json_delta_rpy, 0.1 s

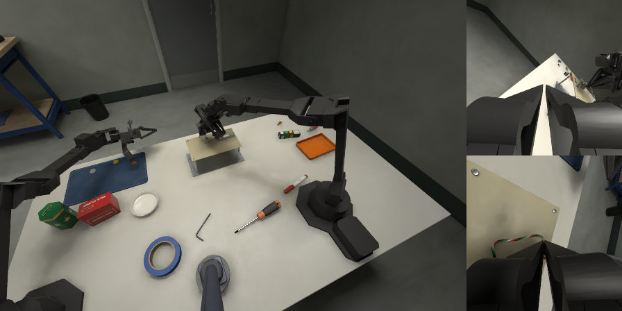R 485 -114 139, 33 36 -87, 83 32 45, 0. L 609 79 114, 11 -96 -24, -72 -25 65, 3. Camera -88 -29 664, 60 -24 -77, -37 -93 0

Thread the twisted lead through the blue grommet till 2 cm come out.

{"right": {"position": {"x": -3.7, "y": -2.6, "z": -0.1}}}
